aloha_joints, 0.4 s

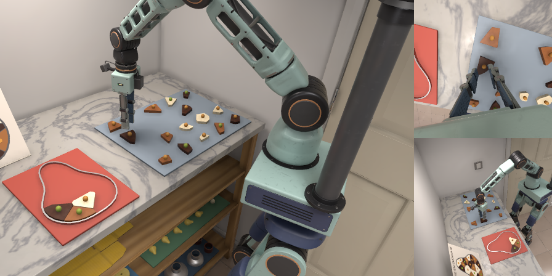R joints -12 45 -24 91 23 48 -34, 572 -41 83, 0 1 -100, 24 -97 0, 30. Torso joints 425. Base. Camera -31 780 719, 29 -77 -56, -90 -42 10
[-0.209, 0.785, -0.411, 1.597, 0.394, 0.843, -0.600, 0.22, 0.425, 0.000, 0.000, 0.000]

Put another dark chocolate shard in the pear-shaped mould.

[-0.189, 0.801, -0.391, 1.613, 0.401, 0.807, -0.636, 0.22, 0.425, 0.000, 0.000, 0.000]
